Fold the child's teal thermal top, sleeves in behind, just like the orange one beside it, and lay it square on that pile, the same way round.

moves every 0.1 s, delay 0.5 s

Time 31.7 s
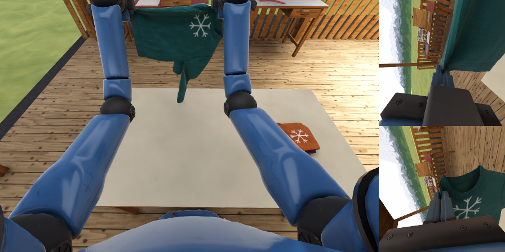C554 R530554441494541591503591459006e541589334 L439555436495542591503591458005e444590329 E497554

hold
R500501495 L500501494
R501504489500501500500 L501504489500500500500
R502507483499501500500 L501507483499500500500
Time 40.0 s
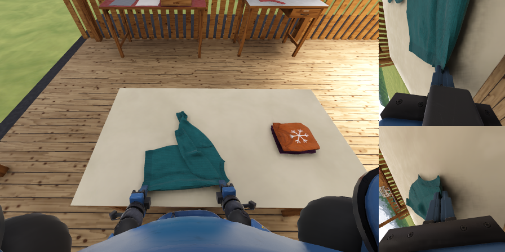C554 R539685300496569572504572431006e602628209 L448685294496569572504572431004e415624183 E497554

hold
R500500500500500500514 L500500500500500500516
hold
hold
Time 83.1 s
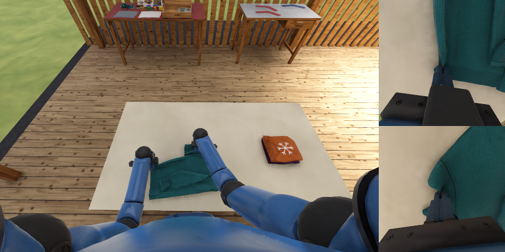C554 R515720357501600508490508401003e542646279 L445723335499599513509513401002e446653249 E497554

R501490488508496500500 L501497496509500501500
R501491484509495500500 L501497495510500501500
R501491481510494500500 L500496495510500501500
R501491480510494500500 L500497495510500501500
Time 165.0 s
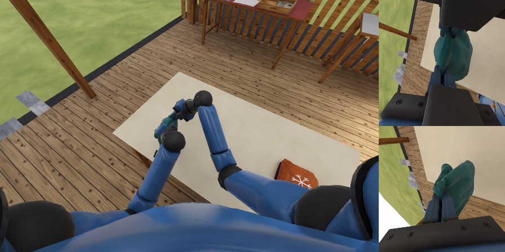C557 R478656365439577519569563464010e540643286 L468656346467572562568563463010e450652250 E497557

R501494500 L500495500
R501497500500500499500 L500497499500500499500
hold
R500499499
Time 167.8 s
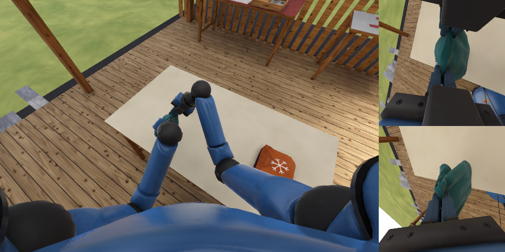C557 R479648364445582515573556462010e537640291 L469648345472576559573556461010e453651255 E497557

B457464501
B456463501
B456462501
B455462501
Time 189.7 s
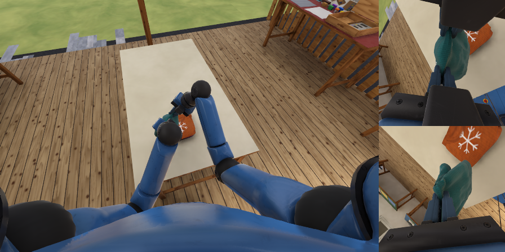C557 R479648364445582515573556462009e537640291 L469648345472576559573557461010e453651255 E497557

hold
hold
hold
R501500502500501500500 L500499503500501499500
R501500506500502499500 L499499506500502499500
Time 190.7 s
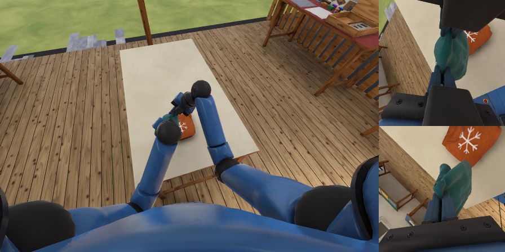C557 R479648365445582516573556460009e537640291 L468648346474576559573556460010e453651255 E497557

R502500518500507500500 L498500521500507500500
R502500518501506500500 L499500521501507500500
R502500518501507500500 L499500521501507500500
R503500517500507500500 L498500521500506500500
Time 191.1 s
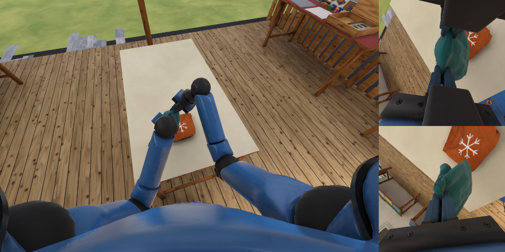C557 R480648371447583520570555454009e536638294 L468648353478577560569556454010e453651258 E497557

R503500518500507501500 L498500521500506500500
R503500518500507501500 L499500522500507500500
R503501517500507500500 L499500522500507500500
R502500517500507500500 L499501521500507500500
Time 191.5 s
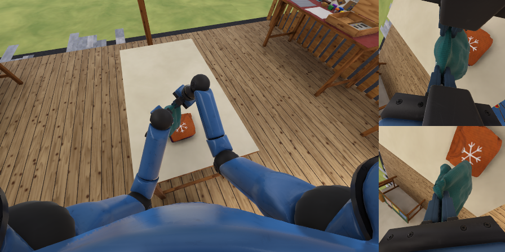C557 R481648380449582525564556448009e536636297 L467649363485576563564556447010e453650263 E497557

R502500517500507500500 L498501521500507500500
R502501517500507500500 L499500521500507500500
R502501517500507501500 L499500521500507500500
R502501517500507501500 L499501521500507500500
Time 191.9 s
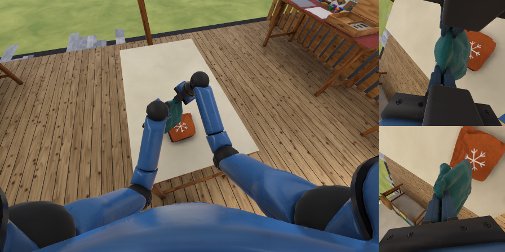C557 R482649388452582530558556441009e535634301 L466649373491577564558556440010e453648270 E497557

R502501517500507500500 L499502521500507500500
R502503517500507500500 L499503521500507500500
R502504516500507501500 L499503521500507500500
R502504516500507500500 L499504520500507500500
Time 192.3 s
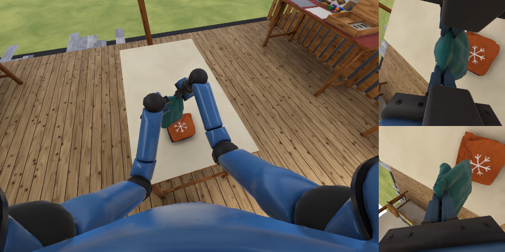C557 R483650396455582535551556435009e534631304 L466650383498577564551556435010e453645277 E497557

R502505516500507500500 L499505520500506501500
R501505516500507501500 L499506521500506501500
R502506516500507501500 L500507520500507500500
R502505515501506500500 L499506518500506500500
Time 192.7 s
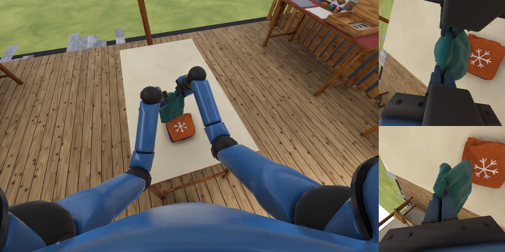C557 R484651403459582539544556430009e533627308 L465651392505577564544556429010e452643283 E497557

R501505512501505500500 L499504516500505500500
R501504509500505500500 L500504513500505500500
R501503507500504500500 L500503510500504501500
R500502506500503501500 L500502507
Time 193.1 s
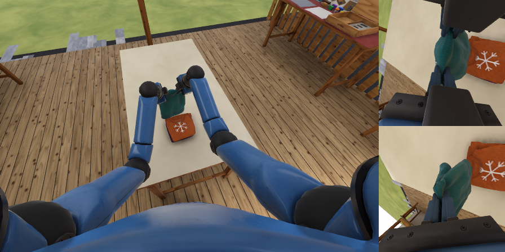C557 R485654411463582543536556425009e532624311 L465654402510577563536556425010e451639290 E497557

R500501504 L500501505500502500500
R501500502
R501499500500501500500
L500499500
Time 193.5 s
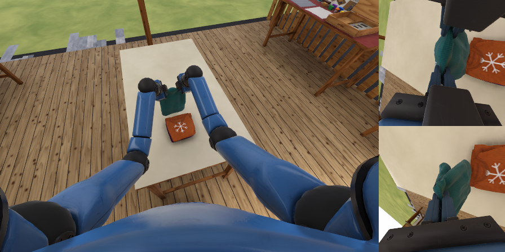C557 R485656416466582546530556423009e531620314 L465656409515577561530556422010e450635296 E497557

hold
hold
L500499499500501501500
hold
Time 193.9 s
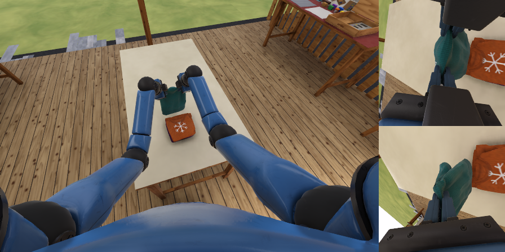C557 R485657418467582547529556422009e531619315 L465657411517577561528556422010e450634298 E497557

R501499499
hold
hold
hold
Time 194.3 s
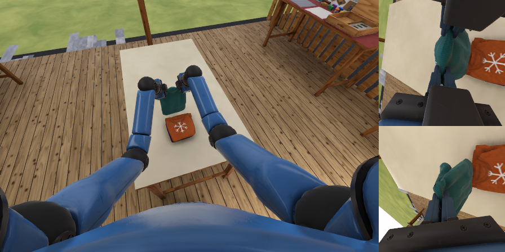C557 R485657418467582547528556422009e530619315 L465657411517577561528556422010e450634298 E497557

L500500500
hold
hold
hold
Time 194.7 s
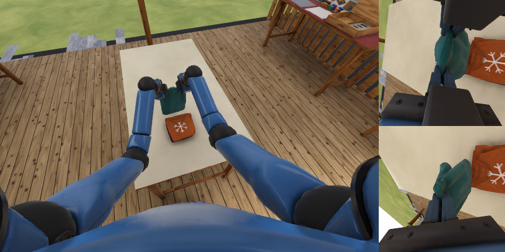C557 R485657418467582547528556422009e531619315 L465657411517577561527556422010e450634298 E497557

hold
hold
hold
hold
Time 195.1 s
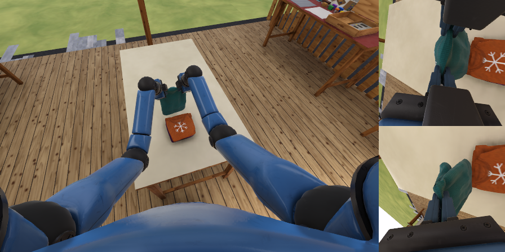C557 R485657418467582547528556422009e531619315 L465657411517577561528556422010e450634298 E497557

hold
hold
hold
hold
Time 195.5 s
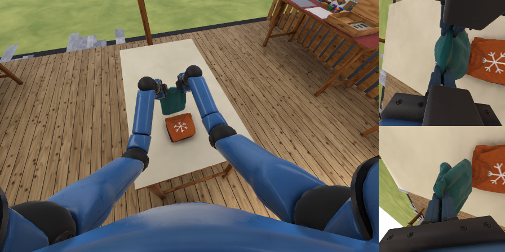C557 R485657418467582547528556422009e531619315 L465657411517577561528556422010e450634298 E497557

hold
hold
hold
hold
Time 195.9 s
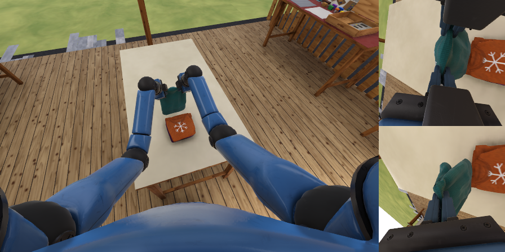C557 R485657418467582547528556422009e531619315 L465657411517577561528556422010e450634298 E497557

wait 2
R501503501499501501500 L501502500
R502506501 L502506500
R502508500 L502509500
R501511499 L501511499501500500500
R500513499501500501500 L501513498
R500515497 L501515497501500501500
R501515497502501501500 L501515497502500501500
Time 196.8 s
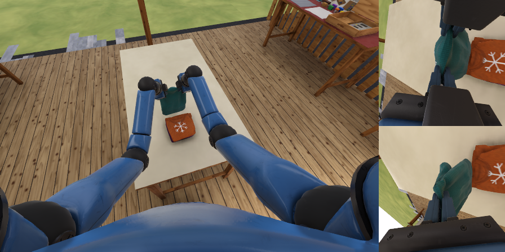C557 R485657418467582547528556422009e531619315 L465657411517577561528556422010e450634298 E497557

R501514497 L501514497
R501513496502500501500 L501513496501500501500
R501511495502500501500 L501512495502500501500
R503511492502500501500 L502511492503500501500
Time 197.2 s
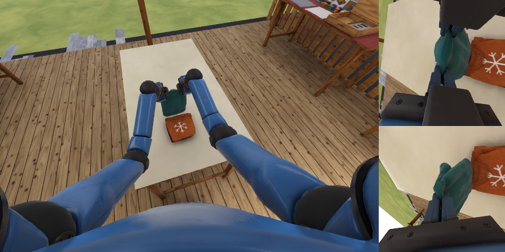C557 R486662418466582547527556422009e531620315 L465662411517577562528556422010e450635296 E497557

R503510490503500502500 L503510490503501501500
R504509487504501502500 L504509488504501502500
R505508486504501501500 L505509486504500502500
R505509486504500501500 L506509485504500501500
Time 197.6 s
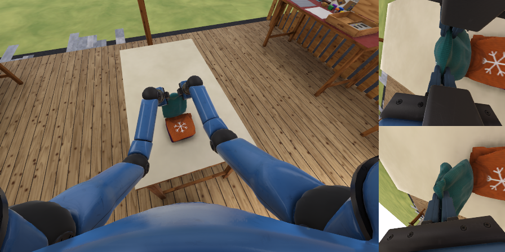C557 R486668417466580549527558423009e532623312 L466668410516576563528558423010e450637293 E497557

R505509486504500502500 L505509486504500501500
R505509486503500502500 L505509487503500502500
R504509487503500502500 L505509488503501502500
R504509488504500501500 L504509488503501501500
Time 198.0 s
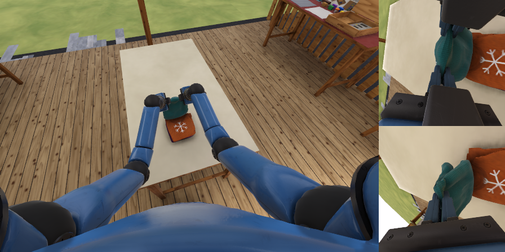C557 R488674412465577553525562426009e534629306 L467674405514573567526563426010e450641287 E497557

R504509488504500501500 L504509487504500501500
R504508487503500502500 L504509487504500501500
R505508487503500502500 L505509487503500502500
R505509487503500501500 L505508488503500502500
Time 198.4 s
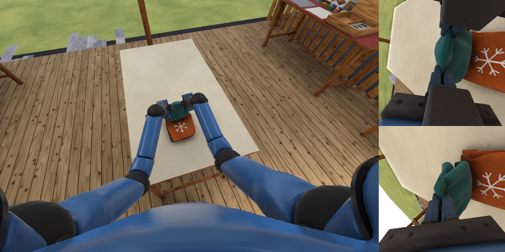C557 R490678406463574557524567429009e537636297 L469678399513569571525567430010e451645279 E497557

R504509487503500501500 L505509488503500501500
R504509488504500502500 L504510487503500501500
R504509488504501502500 L504509488504500501500
R504509488503501501500 L504509488504501501500
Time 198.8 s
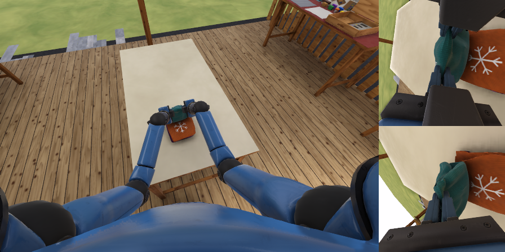C557 R492682401462570560523570433009e540641290 L471683394512566574524571434010e451648271 E497557

R504510488503500501500 L504510488503500501500
R504510489503500502500 L504510489503500502500
R504510489503500501500 L504510489503500502500
R504510488503500501500 L504510489503500501500
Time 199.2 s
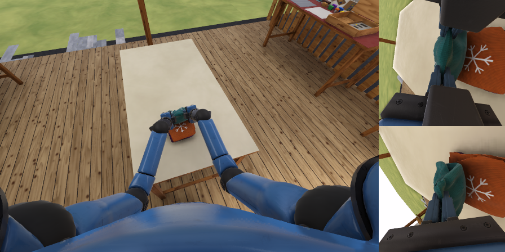C557 R494687395460566563522574436009e542645282 L473687388510563577523574437010e450649265 E497557

R504510488504500501500 L504511488503500501500
R504511489504500501500 L504511489503500501500
R503511489503500502500 L504511489503501501500
R504511489502500502500 L504511489503501501500
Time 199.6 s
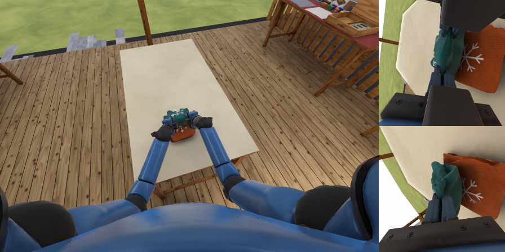C557 R496691390460563567520577440009e545648276 L475691383509559580521577440010e450651259 E497557

R504511489503500501500 L504511489503500501500
R503512490503500501500 L504512490503500501500
R503512490502500501500 L503511490503500501500
R503510491502500501500 L502510491502500501500
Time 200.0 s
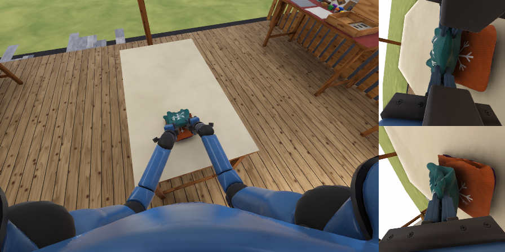C557 R497696385459559570520580444009e547649269 L477696378508556583520580444010e449651254 E497557

R503509492502500501500 L503509492502500501500
R503508493502500500500 L503508494
R502506495 L502507495
R501504496501500501500 L501504496501500501500
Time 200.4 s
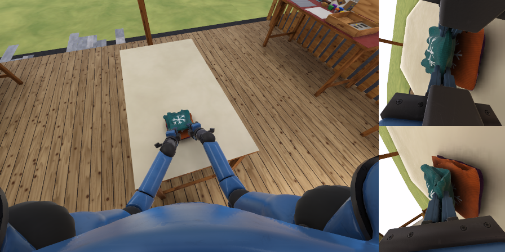C557 R499701381458555572518583447009e548651265 L479701374508552585519583447010e448652250 E497557

R500503497501500501500 L501503497
hold
L500500500
hold
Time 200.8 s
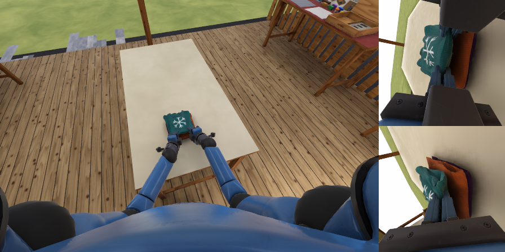C557 R500706377458553573518584449009e549651261 L480706370507550586518584450010e448652248 E497557

hold
hold
hold
hold
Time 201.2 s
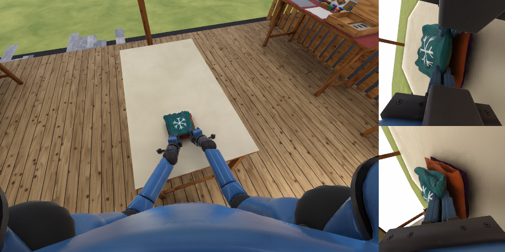C557 R500707376457552574517585450009e550651261 L480707369507550587518585450010e448652248 E497557

L501499500
hold
hold
L500499500
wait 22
R500498500500500500511 L500498500500500500510
R500497500500500500519 L500497500500500500518
R500496499 L500496500
R500496499 L500496499
R500497500 L500497499
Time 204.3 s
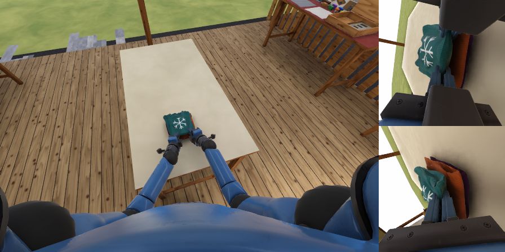C557 R500707376457552574517585450009e550651261 L481707369507550587518585450010e448652248 E497557

R500498500 L500498500
R500498500
hold
L500499500
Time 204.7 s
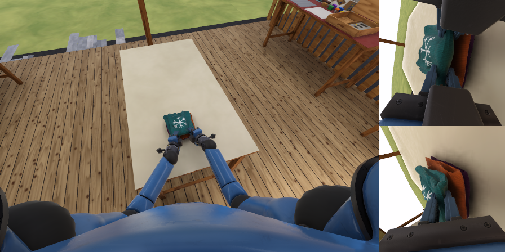C557 R500706376457553574517585449024e550651260 L481706369507550587518585450028e448652248 E497557

hold
hold
hold
R501499499
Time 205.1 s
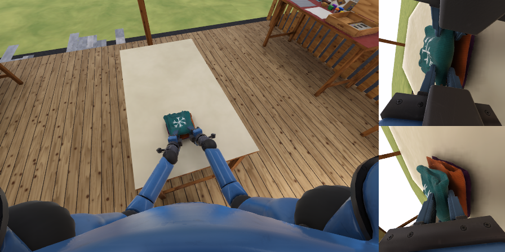C557 R500705376457552574517585450028e550651260 L481705369507550587518585450028e448652248 E497557

R501499498 L500500499
R501499497 L501499498
R501499497 L501499496500500500503
R502498496 L500499495
R503497496500500500503 L499498495
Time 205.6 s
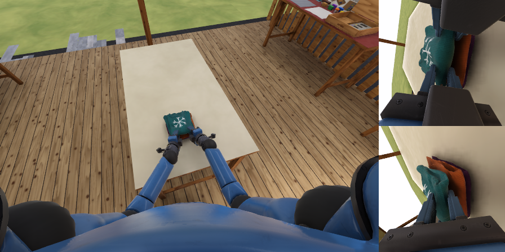C557 R500705376457552574517585450028e550651260 L481705369507550587518585450028e448652248 E497557

R503497495 L499497494
R503497494 L500497493
R503497494 L500497493
R504496494 L499496492
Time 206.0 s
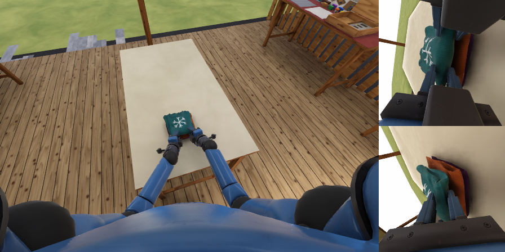C557 R501705375457552574517585450028e550652259 L481705368507550587518585450028e447652247 E497557

R504496494 L498497492
R504496493500500500506 L499496492501500500506
R505495493 L499496491
R506495493500500500506 L498494490500500500513
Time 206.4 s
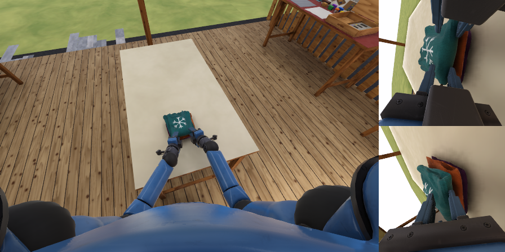C557 R502704372457553574517585450031e551652256 L481704365507550587518585450031e446652244 E497557

R508493493 L496493488
R510491493500500500507 L495492486500500500520
R511491492 L495490486
R512490492500500500507 L494490485500500500506
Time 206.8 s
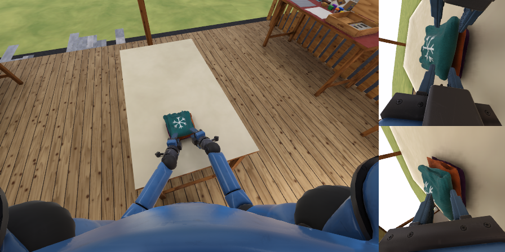C557 R504702369457553574517585450037e552652253 L480702361507549587518585450031e445652241 E497557

R513489493 L493489485
R513489494500500500507 L493488485500500500508
R512489494499500499500 L492489485498500501500
R513489494497501497507 L491490485496499502507
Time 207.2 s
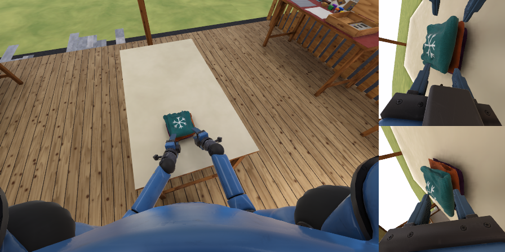C557 R508699366457553574517585449050e554652248 L478699356507549587518585450051e442652235 E497557

R513489495495502496500 L491490486494498502500
R513490495494502495508 L490490486492498503507
R514490495494502494500 L490489486492498504500
R514489495494502494507 L490489485492498504508
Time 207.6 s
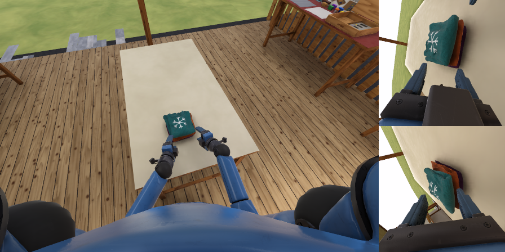C557 R514694363457553573517584449064e555652243 L475694349507550586517585450065e439651228 E497557

R514488496494501495500 L489488485491498504500
R514487496494501495505 L488488486492498504505
R512489497494502495500 L489489488493498503500
R509491498495501496503 L491491490494498502500
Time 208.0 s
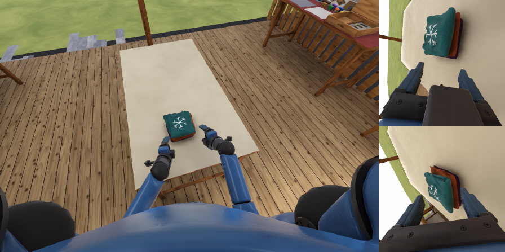C557 R520689361463561570522579443079e555652241 L471690343503559581515580442079e436649223 E497557

R507492499497501497500 L493493493496498502500
R506495499498501498500 L495495495497499502500
R503497499
hold
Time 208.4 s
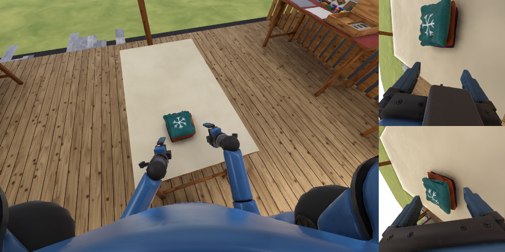C557 R526684359470570565526571435091e554652242 L466684336497568573513573433092e435649220 E497557

R500500500
hold
hold
hold
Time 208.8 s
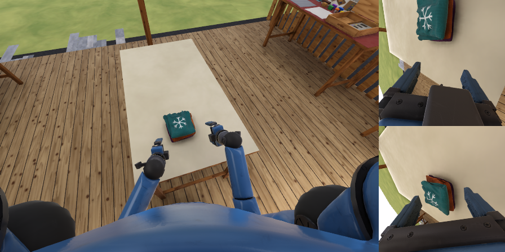C557 R529681358474574562528567431094e554652244 L463682333494572569512569428092e436648220 E497557

hold
R499500500
hold
hold
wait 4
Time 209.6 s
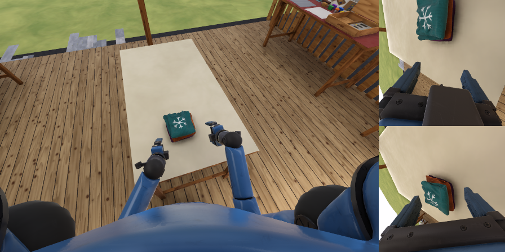C557 R529681358474574562528567431094e554652244 L463682333493572569512569428092e436648220 E497557

hold
hold
hold
hold
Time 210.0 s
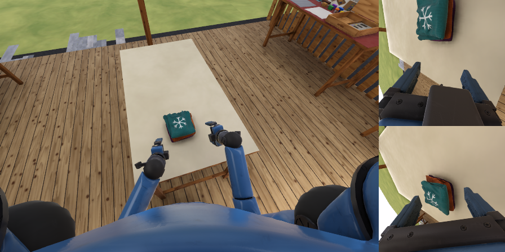C557 R529681358474574562528567431094e554652244 L463682333493572569512569428092e436648220 E497557

hold
hold
hold
hold
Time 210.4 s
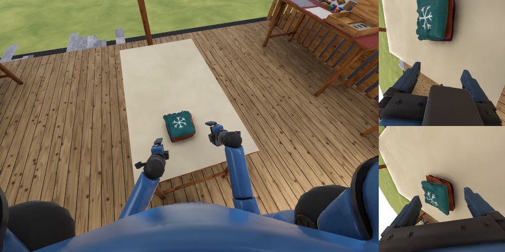C557 R529681358474574562528567431094e554652244 L463682333493572569512569428092e436648220 E497557

done
